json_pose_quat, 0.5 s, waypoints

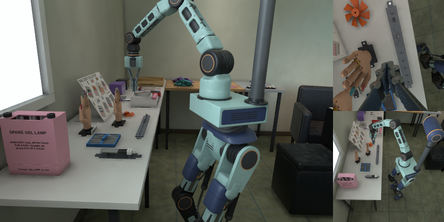R 291 -475 1004, 0 0 -100, -94 34 0, 0. Base. Camera 544 894 1255, -30 -91 -27, -95 31 1
{"arm": {"position": [0.291, -0.475, 1.004], "rotation": [0.000, 0.575, -0.818, 0.000], "gripper": 0.000}, "base": [0.000, 0.000, 0.000]}

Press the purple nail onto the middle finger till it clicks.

{"arm": {"position": [0.377, -0.495, 1.087]}}
